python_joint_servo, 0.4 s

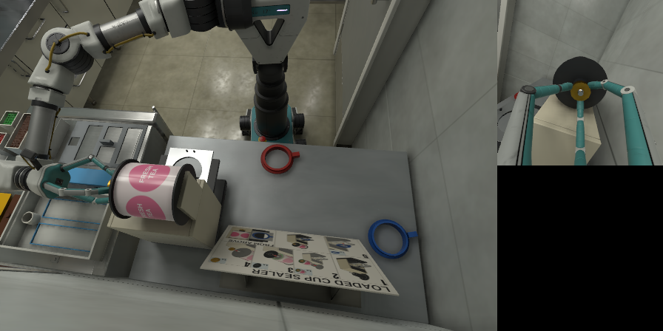R joints 107 70 -124 62 14 94 165, 601 -368 343, 11 99 0, 99 -11 -11, 33, tips 0 -23 198, 21 12 199, -19 12 199. Torso joints 248. Base. Camera 801 -5 887, -41 -9 -91, -2 100 -9
arm.servo_j([1.872, 1.216, -2.170, 1.090, 0.237, 1.645, 2.887])
arm.gripper.move(0.033)
arm.move_thumb(0.000, -0.023, 0.198)
arm.move_index(0.021, 0.012, 0.199)
arm.move_middle(-0.019, 0.012, 0.199)
torso.move(0.248)
base.move(0.000, 0.000, 0.000)

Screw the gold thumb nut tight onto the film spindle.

arm.servo_j([1.789, 1.220, -2.042, 1.070, 0.193, 1.650, 2.297])
arm.gripper.move(0.038)
arm.move_thumb(0.000, -0.025, 0.199)
arm.move_index(0.023, 0.013, 0.199)
arm.move_middle(-0.021, 0.013, 0.199)
